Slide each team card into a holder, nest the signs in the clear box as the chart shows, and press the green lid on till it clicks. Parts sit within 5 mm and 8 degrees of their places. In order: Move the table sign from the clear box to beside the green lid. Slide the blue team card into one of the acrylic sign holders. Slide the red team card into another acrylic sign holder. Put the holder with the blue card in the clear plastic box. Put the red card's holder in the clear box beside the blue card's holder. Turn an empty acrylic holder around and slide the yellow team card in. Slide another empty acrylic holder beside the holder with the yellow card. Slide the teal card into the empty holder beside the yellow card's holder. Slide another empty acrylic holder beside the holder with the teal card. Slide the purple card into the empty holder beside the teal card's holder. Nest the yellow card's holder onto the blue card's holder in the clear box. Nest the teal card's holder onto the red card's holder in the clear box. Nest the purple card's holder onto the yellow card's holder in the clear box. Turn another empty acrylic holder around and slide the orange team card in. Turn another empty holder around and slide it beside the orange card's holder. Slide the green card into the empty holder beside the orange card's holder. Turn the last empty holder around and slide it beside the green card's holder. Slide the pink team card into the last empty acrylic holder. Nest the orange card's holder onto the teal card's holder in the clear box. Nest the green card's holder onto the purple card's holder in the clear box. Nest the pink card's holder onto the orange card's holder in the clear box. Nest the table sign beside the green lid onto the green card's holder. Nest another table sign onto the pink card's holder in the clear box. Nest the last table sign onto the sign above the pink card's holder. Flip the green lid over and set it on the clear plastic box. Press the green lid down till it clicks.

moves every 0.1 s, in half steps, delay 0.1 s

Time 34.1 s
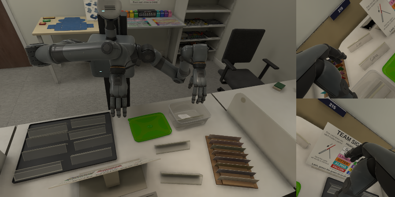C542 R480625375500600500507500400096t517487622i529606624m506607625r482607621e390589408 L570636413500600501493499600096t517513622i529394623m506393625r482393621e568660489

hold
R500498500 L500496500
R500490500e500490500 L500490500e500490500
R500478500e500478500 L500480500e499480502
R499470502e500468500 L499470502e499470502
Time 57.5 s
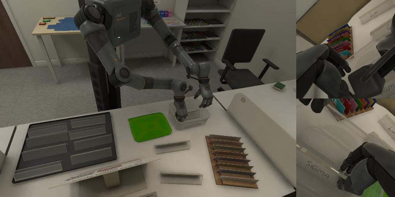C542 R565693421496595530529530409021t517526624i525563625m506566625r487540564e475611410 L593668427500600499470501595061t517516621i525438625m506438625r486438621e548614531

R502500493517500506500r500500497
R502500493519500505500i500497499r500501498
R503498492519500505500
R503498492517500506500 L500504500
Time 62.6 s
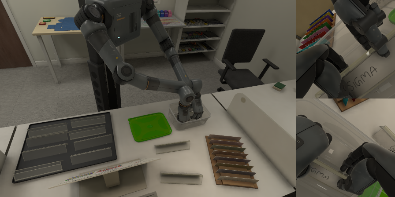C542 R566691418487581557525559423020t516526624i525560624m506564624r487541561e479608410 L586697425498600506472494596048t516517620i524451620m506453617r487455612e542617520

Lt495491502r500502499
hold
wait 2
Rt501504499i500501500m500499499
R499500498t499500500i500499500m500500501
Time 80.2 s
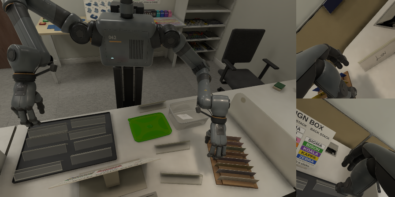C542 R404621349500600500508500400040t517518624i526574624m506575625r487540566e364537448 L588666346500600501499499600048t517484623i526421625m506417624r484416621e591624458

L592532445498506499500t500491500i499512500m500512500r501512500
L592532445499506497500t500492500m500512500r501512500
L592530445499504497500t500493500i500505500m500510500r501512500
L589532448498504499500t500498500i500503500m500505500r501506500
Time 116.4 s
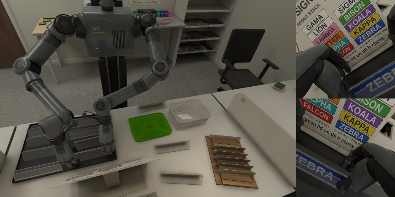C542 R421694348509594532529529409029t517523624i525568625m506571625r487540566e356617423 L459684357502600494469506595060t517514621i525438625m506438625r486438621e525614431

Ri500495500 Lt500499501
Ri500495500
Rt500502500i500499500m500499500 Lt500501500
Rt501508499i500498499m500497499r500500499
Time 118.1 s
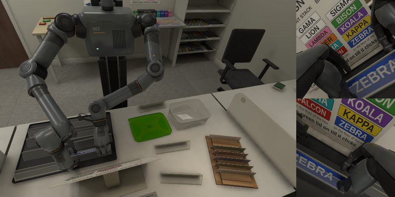C542 R422693345501581559525557422026t517524623i525563624m506569624r487541561e374614410 L450688354502600494469506595061t517515621i525438625m506438625r486438621e513616430

R500500500504500502500 L453518487
L470510493
hold
R500502500
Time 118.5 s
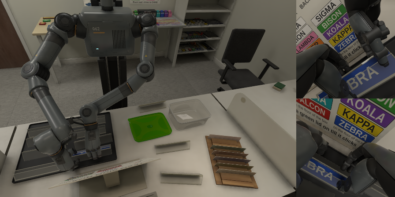C542 R422693345500579562525560424026t517524623i525563624m506569624r487541561e375614410 L442691352502600495470506595061t517515621i525438625m506438625r486438621e505617430

hold
hold
hold
L499502497
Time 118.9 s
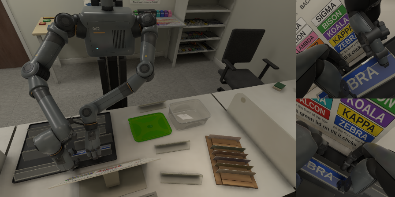C542 R422693345500579561525560424026t517524623i525562624m506569624r487541561e375614410 L443690352502600494470506595061t517515621i525438625m506438625r486438621e505617430

hold
hold
hold
L498512499500502500500e496498498
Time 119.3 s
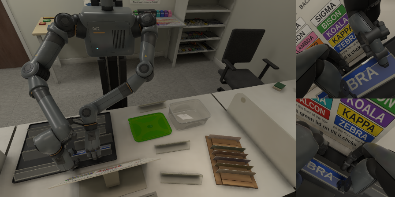C542 R422693345500579562525560424026t517524623i525562624m506569624r487541561e375614410 L442691351502600494470506595061t517515621i525438625m506438625r486438621e505617430

L496522500500504500500e491500500
L496524500
L498520499500502500500
L498512499
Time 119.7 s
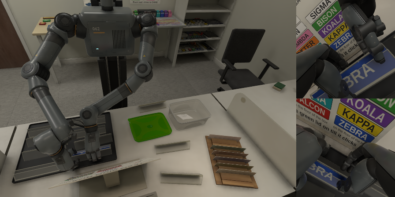C542 R422693345500579562525560424026t517524623i525562624m506569624r487541561e375614410 L442695351502600494472506596061t517515621i525438625m506438625r486438621e502618431

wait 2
Lt500499500
Lt500492503i500503500m500503500r500503500
Lt498494501i500505498m500505497r500505498
Li500505499m500505498r500505498
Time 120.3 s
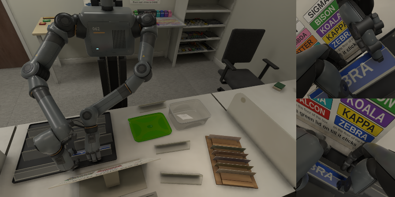C542 R422693345500579561525560424026t517524623i525562624m506569624r487541561e375614410 L442696351502600494473506596055t517511622i525440625m506440624r486440621e502618431

Lt498501499i500505498m500505497r500505498
Lt500500499i500505498m500505498r500505498
Lt501496501i500505498m500505498r500505498
Rt501508499i500499500 Lt501494501i500505498m500505497r500505498
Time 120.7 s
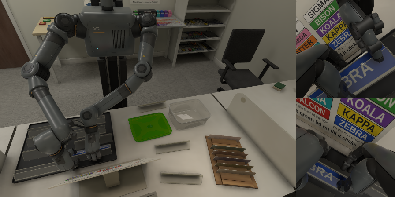C542 R422693345500579562525560424026t516524623i525562624m506569624r487541561e375614410 L442696351502600494472506596047t515509622i524445622m506446621r487446618e502618431

Lt501493502i500505498m500505497r500505497
Lt501489502r500505497
Lt500486502
hold
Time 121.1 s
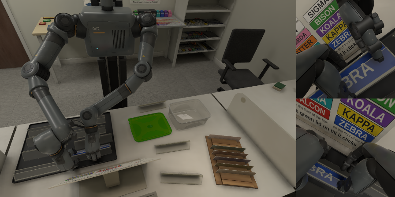C542 R422693345500579561525560424026t516524624i525562624m506569624r487541561e375614410 L442696351502600494473506596045t516508623i524446622m506447620r487448617e502618431

Li500505498
Lt499491502
hold
hold
hold
L500498500
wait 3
R500500500t501504499i501500500m500499499
Rt500499500m500499500
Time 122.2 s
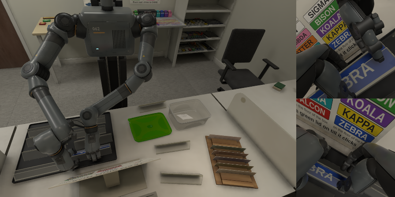C542 R422692345500579562525560424026t516524624i525562624m506569624r487541561e374614410 L442696351502600494473506596046t516509622i524447622m506447620r487449616e502618431

R500498500i500501500m500501500
R498492499t500498500i500502500m500502500
R487474494t500498500i500503500m500503500
R472456489t500497500i500505500m500504500r500500501e476474495
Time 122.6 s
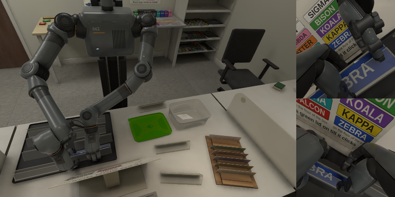C542 R421690344500579561525560424030t516521624i525564624m506571624r487541561e373613410 L442696351502600494473506596046t516509622i524447622m506448620r487449616e502618431

R451446486t500496500i501510500m500505500r500499503
R437448484496500498500t501498500m500503500r500499504 L502494501
R438458491486500496500 L505470503
R448468502475502493500r500500502 L514444509
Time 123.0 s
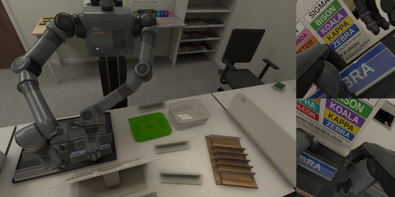C542 R409680341501582558525555421040t517519624i526574625m506575624r487540565e363608412 L442693351502600494472506596046t516509622i524447622m506448620r487449616e504617430

R460476510468502492500 L537436524
R469482514468502492500r500500501 L564440537e601480501
R476486513471500491500r500500501 L580446546e608478509
R482490509477500493500 L582450547e603478520
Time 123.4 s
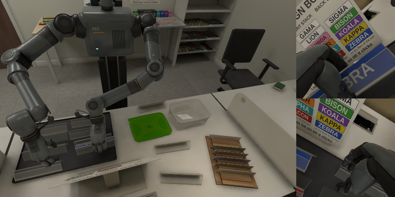C542 R402676343507593537527534410040t517518624i526574625m506575624r487540566e348606423 L454680358502600493473507596046t516510622i524447622m506448620r487449616e524613430

R489494504486500496500 L583454548504498502500e599478529
L585458549e594476535
L587468550e590476543
R500500500 L590478553503500499500e586476552
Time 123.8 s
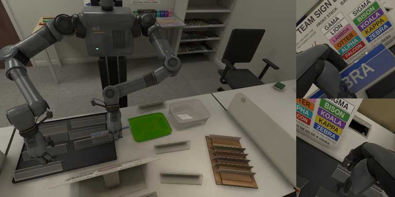C542 R401675343508595531528528408040t517518624i526574625m506575624r487540567e345605426 L472671368501600494472506596046t516509622i524447622m506448620r487449616e545608438

L592488554e581476558
L593496555e578472565
L593500557503500499500e572470572
L593500557e564464575
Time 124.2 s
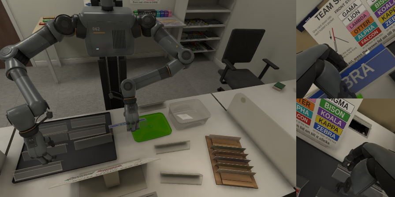C542 R401675343509594532528528408040t517518624i526574625m506575624r487540567e345605426 L492670380501600495472505596046t516509622i524447622m506448620r487449616e562602452

L593500555
L593502555504498500500
L593500555
L590498553
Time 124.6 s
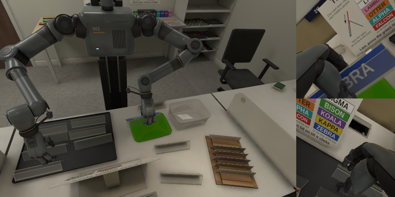C542 R401675343508594532528528408040t517518624i526574625m506575624r487540567e345605426 L512670392501600497471503596046t516509622i524447622m506448620r487449616e573593470

L592500554e530436582
L593500555502500501500
L592500554
L590500553
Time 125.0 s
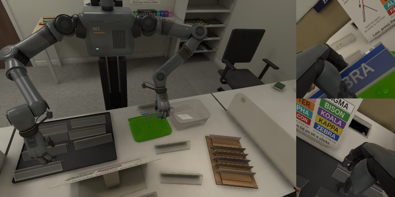C542 R401675343509594532528528408040t517518624i526574625m506575624r487540567e345605426 L532670403501600497471503596046t516509622i524447622m506448620r487449616e578579488

L592498554
L594498553503498499500
L593498552
L592498554502500501500
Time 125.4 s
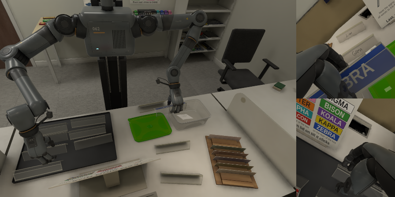C542 R401675343509594532528528408040t517518624i526574625m506575624r487540567e345605426 L552670415501600498470502595046t516509622i524447622m506448620r487449616e576565502

L592500554502500501500
L591500552
L582498547502500501500
L569500541
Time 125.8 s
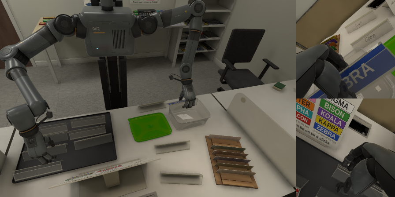C542 R401675343508594532528528408040t517518624i526574625m506575624r487540567e345605426 L571670426500600499470501595046t516509622i524447622m506448620r487449616e573555508

L539500525502498501500
L514500509
R500500500 L502500501502500501500
hold
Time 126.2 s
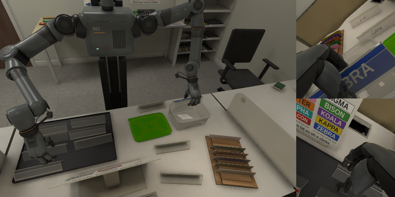C542 R401675343508595532528528408040t517518624i526574625m506575624r487540567e345605426 L576670429500600500470500595046t516509622i524447622m506448620r487449616e572554509

hold
hold
hold
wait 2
Le500506509
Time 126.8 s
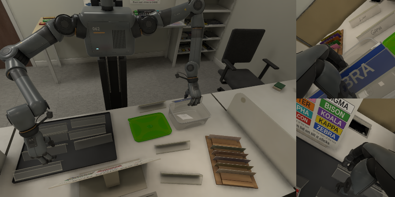C542 R401675343508595532528528408040t517518624i526574625m506575624r487540567e345605426 L576670429500600500470500595046t516509622i524447622m506448620r487449616e572554509

hold
L498498499
Le499506506
hold
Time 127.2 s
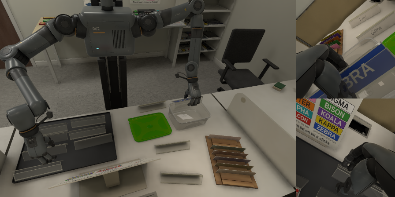C542 R401675343508595532528528408040t517518624i526574625m506575624r487540567e345605426 L576670429500600500470500595046t516510622i524447622m506448620r487449616e572555511

L498498499e499508511
Le499508513
hold
hold
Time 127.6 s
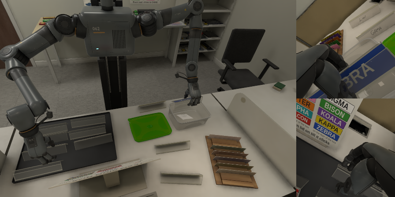C542 R401675343508595532528528408040t517518624i526574625m506575624r487540567e345605426 L576670429500600500470500595046t516509622i524447622m506448620r487449616e572556513

hold
hold
R519504531496500498500t500499500i500502500m500501500 L504502486490500498500
R539506563495500497500 L511506476481500493500
R554510583495500497500 L516508475477500492500
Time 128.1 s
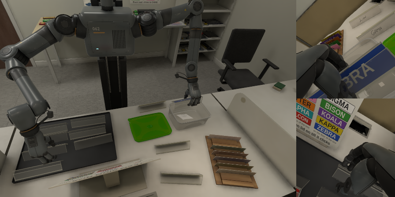C542 R404676348509595530528527408041t517518624i526575625m506575624r487540567e342605430 L577670426502600495470505595046t516510622i524447622m506448620r487449616e573558511

R557512586492500498500 L517508473475502493500
R548522576495500497500 L515508467473504492500
R537528557496500498500 L513508468475504493500
R521522530 L510508474480502495500e510514469
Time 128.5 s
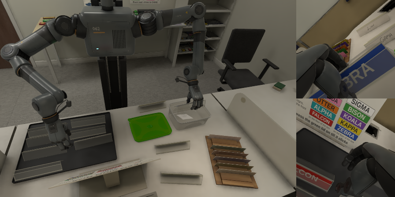C542 R415679364510596525528522407042t517518624i526576625m506576624r487540567e339609437 L581672419508597476473525593046t516510622i524447622m506448620r487449616e575560503

L509508482486500496500e508518484
L507508486489500495500e507524494
L507508486488502497500e506526501
L505524489490502498500e507538499
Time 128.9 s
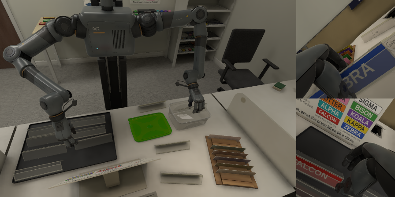C542 R417681366510596525529521407042t517518624i526576625m506576624r487540567e340610437 L582673415510593465475536590046t516510622i524447622m506448620r487449616e577565501

R500500500 L503548493493500497500e509556491
L502564496495500497500e508566493
L503568499e505568494
Re499494497 L502558501e501556498
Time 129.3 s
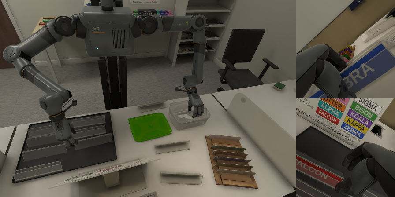C542 R417681366510596525529521407042t517518624i526576625m506576624r487540567e340610437 L583684413511591460476541588046t516510622i524447622m506448620r487449616e578578500

L500540500e499540502
L499524502e498526504
hold
hold
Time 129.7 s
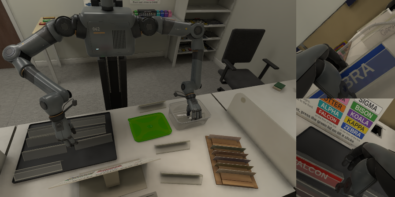C542 R417681366510596525529521407042t517518624i526576625m506576624r487540567e339609437 L583692413511591460475541588046t516510622i524447622m506448620r487449616e578584500

hold
hold
Lt500494501i500499500m500499501r500499501
Lt500501500i500497500m500495503r500495502
Lt499500500r500495502
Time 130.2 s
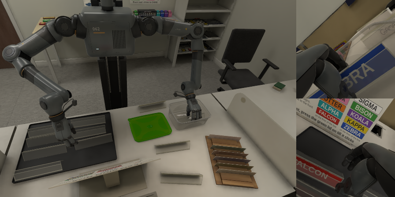C542 R417681366510596525529521407042t517518624i526576625m506576624r487540567e339609437 L583692413511591460475541588047t516509622i524446622m506446621r487448617e578584500

Lt500501500i500497500m500495502r500495502
L500500500t500499500i500496501m500496501r500495502
Lm500496501
Lm500496501
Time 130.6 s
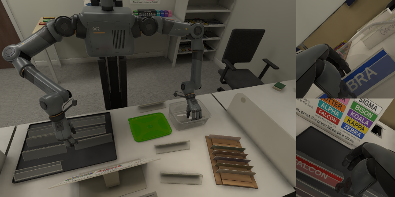C542 R417681366510596525529521407042t517518624i526576625m506576624r487540567e339609437 L583692413511591460475541588052t515509622i525442623m506441623r486442620e578584500

hold
Lt500501500m500498500
Lm500501499
Lm500503499
hold
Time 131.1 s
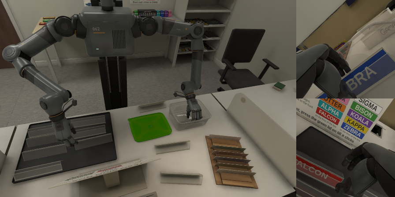C542 R417681366510596525529521407042t517518624i526576625m506576624r487540567e339609437 L583692413511591460475541588053t515510622i525441623m506439623r486441620e578584500

Li500502500m500502500
L500498500m500501501
L499490502i500503500r500500501
L498478504m500500501
L498458504i500501500
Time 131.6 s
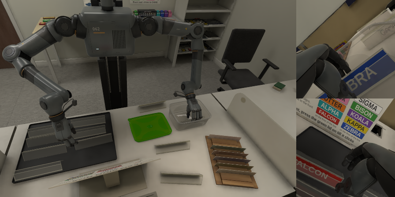C542 R417681366510596525529521407042t517518624i526576625m506576624r487540567e339609437 L583691413511591460476541588051t515510622i524443623m506441624r486440621e578582501

L496438503502500501500i500499501
L498422504505500503500
L499418506512500503500
L497436512522498506500i500499501
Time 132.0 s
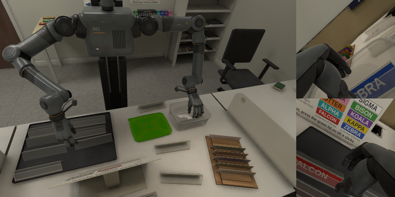C542 R417681366510596525529521407042t517518624i526576625m506576624r487540567e339609437 L583677415510592463475538589052t515510622i524443624m506441625r486440621e577567504

L497462516529496509500i500498501
L498474519534496512500
L498476519534496512500
L495478515528498511500
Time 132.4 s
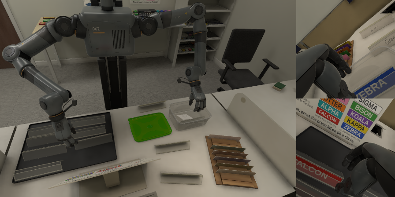C542 R417681366510596525529521407042t517518624i526576625m506576624r487540567e339609437 L582669419505599485471516594053t515510622i525441625m506441625r486440621e574557507

L495482511521498508500
L497488507514498504500
hold
hold
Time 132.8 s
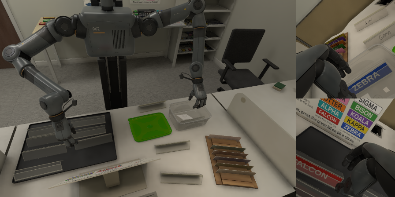C542 R416681366510596525529521407042t517518624i526576625m506576624r487540567e339609437 L581666422500600500469500595053t515510622i525441625m506441625r486440621e572553507

L501500498500500500500
hold
hold
L500502500t501497501i500498500m500497500r500497500
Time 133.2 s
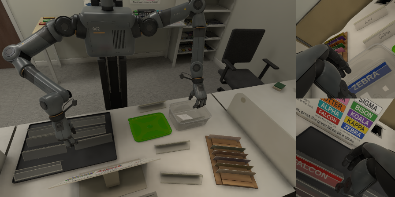C542 R417681366510596525529521407042t517518624i526576625m506576624r487540567e339609437 L581666422500600500469500595053t515510622i525441625m506441625r486440621e572553506

L502516496493500497500t501490501i501488500m500487500r499488500
L503532495485502495500t501485501i501488500m500488500
L501546494481504493500t501487500
L503554493479504492500t500489500
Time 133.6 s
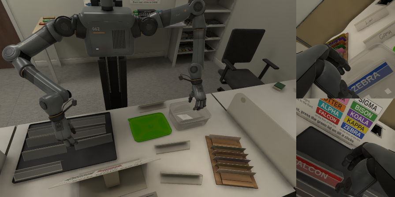C542 R416681366510596525529521407042t517518624i526576625m506576624r487540567e339609437 L582670420503600492470508595051t517498624i526430625m506429625r485430621e574559506

L498558490478506494500t500488500r500499500
L498560490480506495500t500485500
L500556491485504495500t500495500i500502500m500501500
L501548494t500494499i500504499m500502499
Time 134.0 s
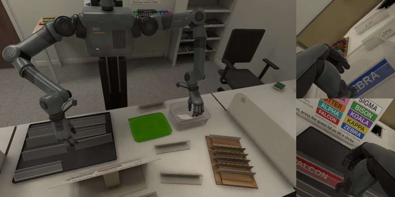C542 R417681366510596525529521407042t517518624i526576625m506576624r487540567e339609437 L581682418506597477474524594038t517482624i526428625m506428625r485428621e577572503

L501542494498500499500t500496500i500499500m500499500
L500540496t500495500i500501500m500501500e502534486
L501528498t500498500i500498500m500499500
L501512498
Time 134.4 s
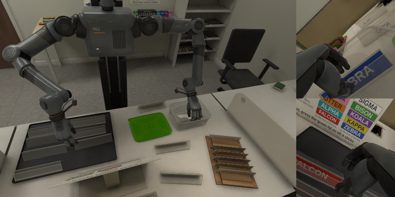C542 R417681366510596525529521407042t517518624i526576625m506576624r487540567e340609437 L581692416507597475475526593032t517478624i526430625m506429624r485428621e578580501

Lm500499500
hold
hold
hold
Lt500497500i500502500m500503500r500503500
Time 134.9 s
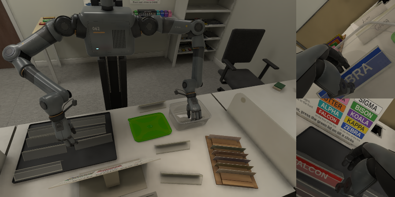C542 R417681366510596525529521407042t517518624i526576625m506576624r487540567e340609437 L582692416507597475475526593033t517478623i526429624m506428624r485428621e578580501

Lt500496500i500504500m500504500r500505500
Lt500496500m500504500r500505500
Lt500496500i500504500m500504500r500505500
Lt500497500i500504500m500504500r500505500
Lt500497500i500504500m500504500r500505500
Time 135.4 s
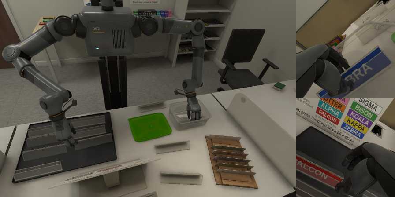C542 R417681366510596525529521407042t517518624i526576625m506576624r487540567e340609437 L582692416507597475475526593023t517473623i525433624m506434624r486435621e578580501

Lt500497500i500504500m500504500r500505500
Lt500501500i500499500m500504500r500505500
Lt500497500i500501500m500499500r500501500
Lt501492498i500503499m500500499r500501499
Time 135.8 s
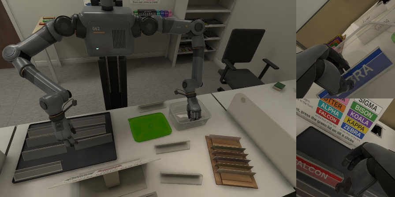C542 R416681366510596525529521407042t517518624i526576625m506576624r487540567e340609437 L582692416507597475475526593020t517473624i525435625m506437625r486440621e578580501

Lt501492498
L498500499t500493498i500504499m500502499
hold
L498500499r500501500
